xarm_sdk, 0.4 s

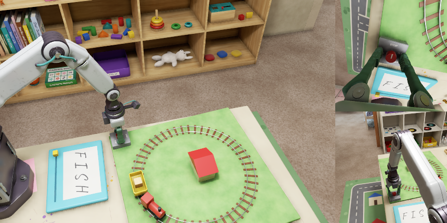R 431 106 50, 0 0 -100, 7 -100 0, 42. Camera 447 -635 908, 16 68 -72, 97 -24 -1
arm.set_servo_cartesian([431.3, 106.3, 50.4, 179.9, 0.2, 3.8])
arm.set_gripper_position(356)

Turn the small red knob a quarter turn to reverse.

arm.set_servo_cartesian([430.7, 106.4, 50.4, 179.9, 0.2, 3.8])
arm.set_gripper_position(178)
